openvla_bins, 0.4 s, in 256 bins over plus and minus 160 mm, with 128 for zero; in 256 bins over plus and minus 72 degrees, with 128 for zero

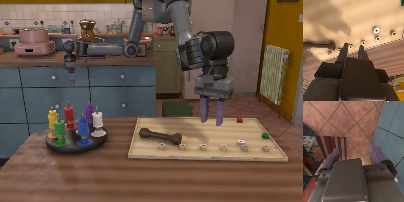R -482 -121 1675, 1 95 31, -28 -30 91, 94. L 172 51 782, 0 95 32, 84 17 -52, 35. Base. Camera 1247, -1 -95 -31

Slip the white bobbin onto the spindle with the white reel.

128 128 128 128 128 128 255 189 148 135 128 109 122 94 128 128 128
